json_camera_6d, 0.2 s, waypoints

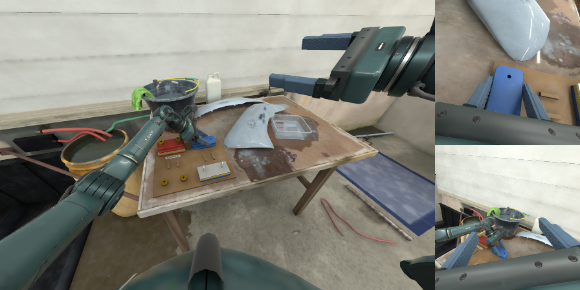R 140 -154 265, -70 -40 59, 63 -73 27, 110. L -52 -25 655, 69 40 60, 28 61 -74, 54. Base. Camera 435, 0 -77 -64
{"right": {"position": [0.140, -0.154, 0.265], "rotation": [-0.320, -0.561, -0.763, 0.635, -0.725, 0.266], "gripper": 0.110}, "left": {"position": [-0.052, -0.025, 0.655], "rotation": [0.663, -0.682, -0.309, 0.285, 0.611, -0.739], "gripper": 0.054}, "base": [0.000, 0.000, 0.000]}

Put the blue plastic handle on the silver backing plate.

{"right": {"position": [0.140, -0.154, 0.265], "rotation": [-0.320, -0.561, -0.763, 0.635, -0.725, 0.266], "gripper": 0.110}, "left": {"position": [-0.051, -0.043, 0.640], "rotation": [0.663, -0.682, -0.309, 0.285, 0.612, -0.738], "gripper": 0.040}, "base": [0.000, 0.000, 0.000]}
